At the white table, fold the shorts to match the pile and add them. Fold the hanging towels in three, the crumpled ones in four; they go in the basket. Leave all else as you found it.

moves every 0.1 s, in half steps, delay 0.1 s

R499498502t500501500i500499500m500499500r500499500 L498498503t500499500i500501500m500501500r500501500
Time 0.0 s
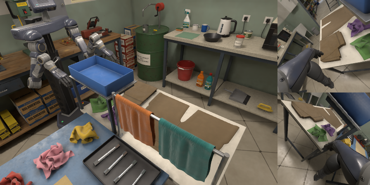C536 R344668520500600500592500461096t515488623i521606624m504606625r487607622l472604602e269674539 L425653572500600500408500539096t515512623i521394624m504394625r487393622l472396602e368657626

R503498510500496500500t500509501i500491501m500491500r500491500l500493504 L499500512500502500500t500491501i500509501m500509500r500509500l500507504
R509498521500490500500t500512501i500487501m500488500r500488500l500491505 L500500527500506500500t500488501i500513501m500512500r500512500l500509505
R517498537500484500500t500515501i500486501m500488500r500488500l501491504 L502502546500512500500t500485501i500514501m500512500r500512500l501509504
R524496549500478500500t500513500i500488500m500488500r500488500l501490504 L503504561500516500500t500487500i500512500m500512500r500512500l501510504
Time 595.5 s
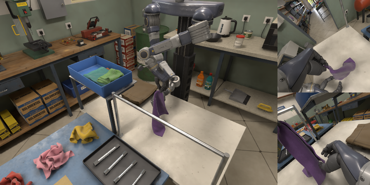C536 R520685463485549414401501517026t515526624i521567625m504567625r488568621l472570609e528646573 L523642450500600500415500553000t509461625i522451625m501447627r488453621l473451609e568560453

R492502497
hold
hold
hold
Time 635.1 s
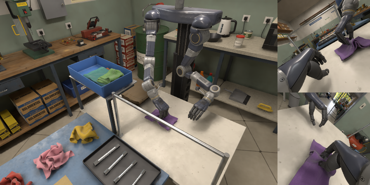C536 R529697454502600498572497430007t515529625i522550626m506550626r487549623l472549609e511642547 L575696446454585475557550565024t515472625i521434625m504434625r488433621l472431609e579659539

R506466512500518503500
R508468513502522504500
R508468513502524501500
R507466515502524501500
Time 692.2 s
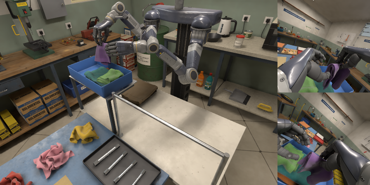C536 R436579486477594474437466430006t512529625i522550625m502550627r487548622l472549609e512597523 L453581473423533554563534570044t515483625i521424625m504424625r488423621l472421609e566629466

L500500503
hold
hold
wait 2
L495500506
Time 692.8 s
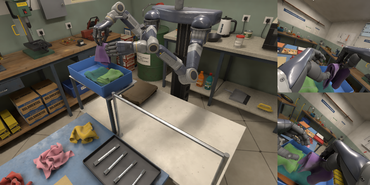C536 R436579486477594474437466430006t512529625i522550625m502550627r487548622l472549609e512597523 L453582473422533554563534570044t515483625i521424625m504424625r488423621l472421609e566629466

L488504513
L478508521
L471512526
L467512528
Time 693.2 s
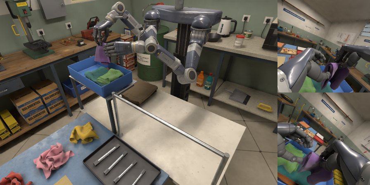C536 R436579486477594474437466430006t512529625i522550625m502550627r487548622l472549609e512597523 L450583475423533554563534570044t515483625i521424625m504424625r488423621l472421609e564629467

L470510528
L476508522
L484506515
hold
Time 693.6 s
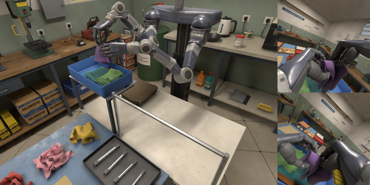C536 R436579486477594474437466430006t512529625i522550625m502550627r487548622l472549609e512597523 L443585480423533554563534570044t515483625i521424625m504424625r488423621l472421609e560629470

L499500504
hold
hold
hold
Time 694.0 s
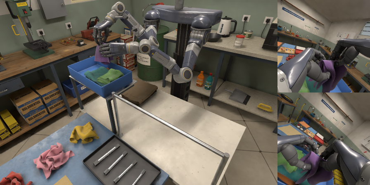C536 R436579486477594474437466430006t512529625i522550625m502550627r487548622l472549609e512597523 L443586481422533554563534570044t515483625i521424625m504424625r488423621l472421609e559629470

hold
L503498502
hold
hold
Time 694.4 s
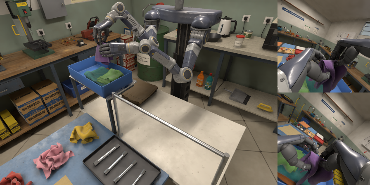C536 R436579486477594474437466430006t512529625i522550625m502550627r487548622l472549609e512597523 L443586481422533554563534570044t515483625i521424625m504424625r488423621l472421609e559629470

hold
hold
hold
Lt500493500i500505500m500505500r500504500l500504500
hold
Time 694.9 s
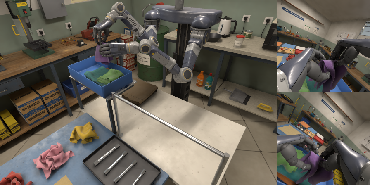C536 R436579486477594474437466430006t512529625i522550625m502550627r487548622l472549609e512597523 L443586481422533554563534570044t515483625i521424625m504424625r488423621l472422609e559629470

Lt500494500i500505500m500505500r500504500l500504500
Lt500495500i500505500m500505500r500504500l500504500
Lt500495500i500505500m500505500r500504500l500504500
Lt500495500i500505500m500505500r500504500l500505500
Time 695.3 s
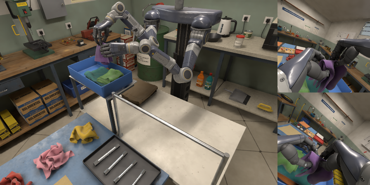C536 R436579486477594474437466430006t512529625i522550625m502550627r487548622l472549609e512597523 L443586481422533554563534570029t515475625i521431625m504431625r488429621l472427609e559629470

Lt500495500i500505500m500505500r500504500l500505500
Lt500495500i500505500m500505500r500504500l500505500
Lt500495500i500505500m500505500r500504500l500506500
Lt500495500i500505500m500505500r500504500l500506500
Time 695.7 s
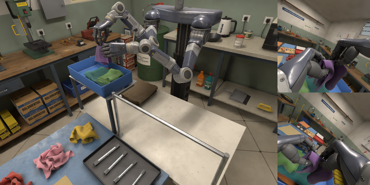C536 R436579486477594474437466430006t512529625i522550625m502550627r487548622l472549609e512597523 L443586481422533554563534570017t515469625i521437625m504437626r488434621l472434610e559629470

Lt500495500i500506500m500506500r500504500l500506500
Lt500494500i500506500m500506500r500504500l500506500
Lt500493499i500507499m500506499r500504500l500506500
Lt500492499i500508499m500506499r500504500l500506500
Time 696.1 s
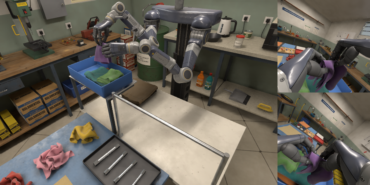C536 R436579486477594474437466430006t512529625i522549625m502550627r487548622l472549609e512597523 L443586481422533554563534570009t515466626i521441626m504443626r488439621l472442610e559629470

Lt500496499i500505499m500507499r500504500l500506500
Li499503499m500507499r500504500l501506500
Lm500508498r500504500l501505499
Lt501488497i499507498m500503498r500508500
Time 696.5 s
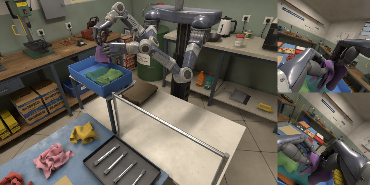C536 R436579486477594474437466430006t512529625i522549625m502550627r487548622l472549609e512597523 L443586481422533554563534570008t515467626i521442627m504447627r488444621l472449610e559629470

R500498503500502500500 Lt502478493i499512496m501505496r500509500
Lt503470488i499517493m501507495
Lt504468487i499518493m501509495r500503500
hold
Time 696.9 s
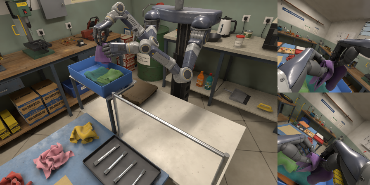C536 R436579486477594475437466430006t512529626i522549625m502550627r487548622l472549609e512597523 L443586481422533554563534570004t514464625i521444626m504446626r488452622l473451609e559629470

hold
hold
hold
hold
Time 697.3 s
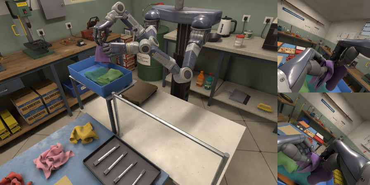C536 R436579486477594475437466430006t512529626i522549625m502550627r487548622l472549609e512597523 L443586481422533554563534570004t514463625i521443627m504446626r488452622l473451609e559629470

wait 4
Lt503477491i499512495m500505497r499496501l498495502
Lt501501499i500493500m500487501r498481503l495483504
Lt501526500i500476500m500471500r498463501l498465501
Lt501534499i499474499m500470499r499466499l502465498
Lt500531499i499475498m500479498r502481497l505482498
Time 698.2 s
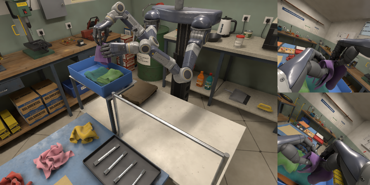C536 R436579486477594475437466430006t512529626i522549625m502550627r487548622l472549609e512597523 L443586481423533554563534570034t515476626i521428627m504425627r485425625l469425612e559629470

Lt500514499m500489499r502490498l502489497
Lm500496500l501495498
hold
hold
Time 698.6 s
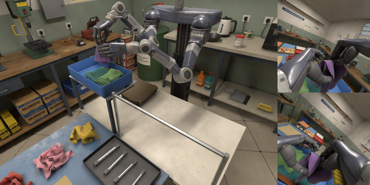C536 R436579486477594475437466430006t512529626i522549625m502550627r487548622l472549609e512597523 L443586481423533554563534570073t515497624i521409625m504410626r487410622l472409608e559629470

hold
L504498501
L508496499
L514494495
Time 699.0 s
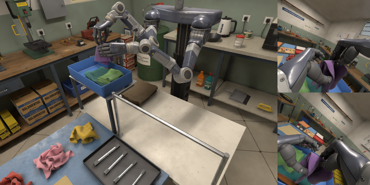C536 R436579486477594475437466430006t512529626i522549625m502550627r487548622l472549609e512597523 L443586481423533554563534570073t515497625i521409625m504410626r487409622l473408608e559629470

L519492494
L521490491
L521490491e515496489
L521490491e517496487
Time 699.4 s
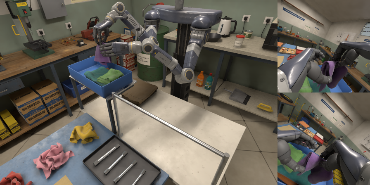C536 R436579486477594475437466430006t512529626i522549625m502550627r487548622l472549609e512597523 L447584478422533554563534570073t515497625i521409625m504410626r487409622l473408608e561630469

L521490491
L519492494
L514494495
L508496499
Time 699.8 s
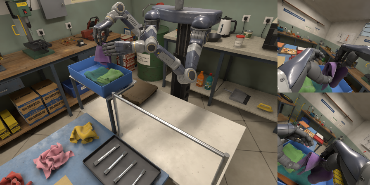C536 R436579486477594475437466430006t512529626i522549625m502550627r487548622l472549609e512597523 L451582476422533554563534570073t515497625i521409625m504410626r487409622l473408608e564629467

hold
hold
hold
hold
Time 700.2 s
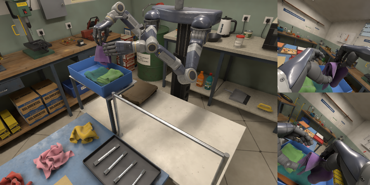C536 R436579486477594475437466430006t512529626i522549625m502550627r487548622l472549609e512597523 L452582476423533554563534570073t515497625i521409625m504410626r487409622l473408608e565629467

hold
hold
hold
hold
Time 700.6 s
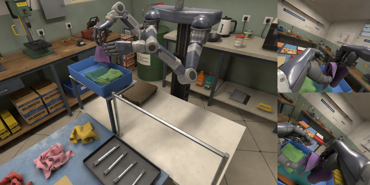C536 R436579486477594475437466430006t512529626i522549625m502550627r487548622l472549609e512597523 L452582476422533554563534570073t515497625i521409625m504410626r487409622l473408608e565629467

hold
hold
hold
hold
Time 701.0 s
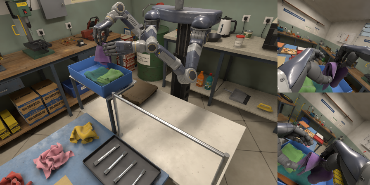C536 R436579486477594475437466430006t512529626i522549625m502550627r487548622l472549609e512597523 L452582476422533554563534570073t515497625i521409625m504410626r487409622l473408608e565629467

hold
hold
hold
hold
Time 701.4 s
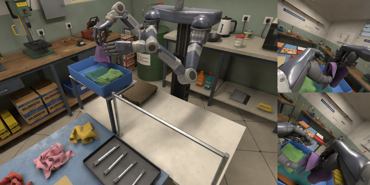C536 R436579486477594475437466430006t512529626i522549625m502550627r487548622l472549609e512597523 L452582476422533554563534570073t515497625i521409625m504410626r487409622l473408608e565629467

hold
L501498508
L501498516
L500500524
L496502529
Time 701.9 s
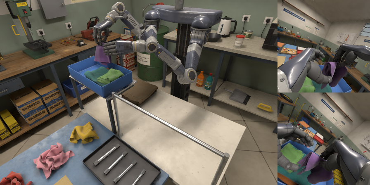C536 R436579486477594475437466430006t512529626i522549625m502550627r487548622l472549609e512597523 L452582477422533554563534570073t515497625i521409625m504410626r487409622l473408608e564630467

L490504527
L485504521
L482506519
L480508518
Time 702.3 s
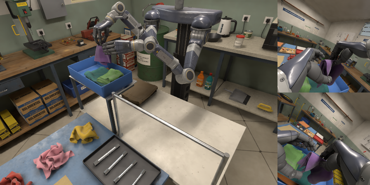C536 R436579486477594475437466430006t512529626i522549625m502550627r487548622l472549609e512597523 L449583482422533554563534570073t515497625i521409625m504410626r487409622l473408608e562630469

L483508513
L489506509
L495502506
hold
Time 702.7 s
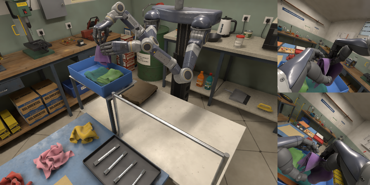C536 R436579486477594475437466430006t512529626i522549625m502550627r487548622l472549609e512597523 L445585484423533554563534570073t515497625i521409625m504410626r487409622l473408608e560631471

hold
L502498501t500496500i500506501m500504500r500503500l500508501
L500498500t500495500i500507501m500505500r500504500l500509501
L498498499m500505500r500504500l500508501
L498498499t500496500i501504500m500505500r500504500l500506500
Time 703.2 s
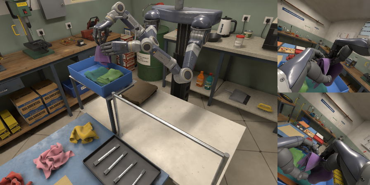C536 R436579486477594475437466430006t512529626i522549625m502550627r487548622l472549609e512597523 L445585484422533554563534570064t515493625i520415626m504414626r487412622l473416609e560631471

Lt500496500i501504500m500505500r500504500l500506500
L500498500t500496500i500504500m500505500r500505500l500505500
L498498499t500496500i500505500m500506500r500505500l500505500
Lt500496500i500505500m500506500r500505500l500505500
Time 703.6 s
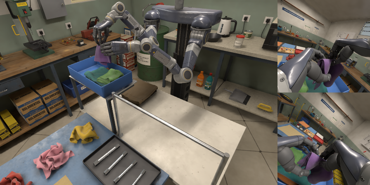C536 R436579486477594475437466430006t512529626i522549625m502550627r487548622l472549609e512597523 L445585483422533554563534570054t515489625i521420626m504420626r487418622l473423609e559630471

L499498502t500496500i500505500m500506500r500505500l500505500
L499498502t500496500i500506500m500506500r500505500l500505500
L498498499t500495500i500506500m500506500r500506500l500505500
Lt500495500i500506500m500506500r500506500l500505500
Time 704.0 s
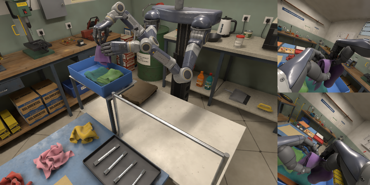C536 R436579486477594475437466430006t512529626i522549625m502550627r487548622l472549609e512597523 L444585483423533554563534570042t515484625i521427626m504428626r487424622l473430609e559630470

L500498500t500495500i500506500m500506500r500506500l500505500
L498498499t500495500i500507500m500506500r500506500l500505500
Lt500495500i500507500m500506500r500506500l500505500
L500498500t500495500i500507500m500506500r500506500l500505500
